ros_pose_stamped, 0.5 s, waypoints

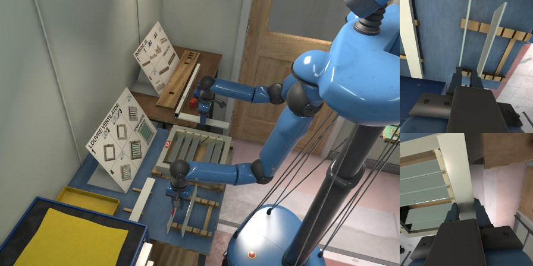R 572 47 132, 0 0 -100, 42 -91 0, 38. L 353 494 95, 0 1 -100, -91 -41 0, 22. Base. Camera -147 1104 1292, 41 -58 -70, -78 -62 6
right_pose: {position: {x: 0.5721, y: 0.0466, z: 0.1315}, orientation: {x: -0.977, y: -0.213, z: -0.002, w: 0.001}}
right_gripper: {position: 0.0381}
left_pose: {position: {x: 0.3533, y: 0.4938, z: 0.0948}, orientation: {x: -0.841, y: 0.542, z: 0.005, w: 0.004}}
left_gripper: {position: 0.0223}
base: {forward: 0.0000, left: 0.0000, turn_left: 0.000}

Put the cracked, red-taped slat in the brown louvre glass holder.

right_pose: {position: {x: 0.5717, y: 0.0463, z: 0.1322}, orientation: {x: -0.977, y: -0.212, z: -0.003, w: 0.001}}
right_gripper: {position: 0.0001}
left_pose: {position: {x: 0.3111, y: 0.4750, z: 0.0973}, orientation: {x: -0.841, y: 0.542, z: 0.002, w: -0.002}}
base: {forward: -0.0001, left: 0.0001, turn_left: 0.000}
